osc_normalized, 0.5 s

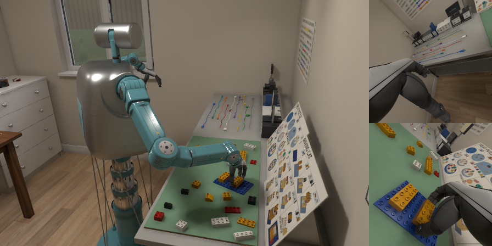R 430 -447 38, 0 -1 -100, 90 43 -1, 62, tips 16 5 124, 24 83 125, 6 82 125. L 350 446 276, 0 0 -100, -100 0 0, 96, tips 15 12 123, 21 -106 124, 4 -106 125. Base. Camera -228 -1336 781, 38 84 -39, 90 -43 -3

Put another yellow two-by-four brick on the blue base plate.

[-0.157, -0.046, 0.110, 0.014, -0.001, -0.014, 0.62, -0.002, 0.144, -0.015, -0.004, -0.080, -0.004, 0.000, -0.077, -0.010, 0.000, 0.000, 0.000, 0.000, 0.000, 0.000, -1.00, 0.000, 0.000, 0.000, 0.000, 0.000, 0.000, 0.000, 0.000, 0.000, 0.000, 0.000, 0.000]
